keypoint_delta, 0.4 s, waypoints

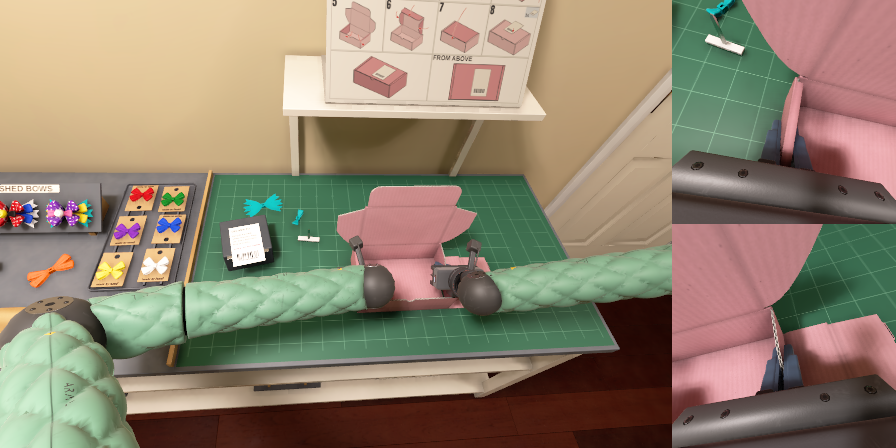R 333 765 443, -4 71 70, 100 0 5, 3. L 105 772 420, -5 81 58, 100 1 8, 10. Base. Camera 796, 6 80 60, 100 -7 0

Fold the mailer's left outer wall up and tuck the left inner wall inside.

R500500501476499501526498504 L500521496498493508507494509 B500500500
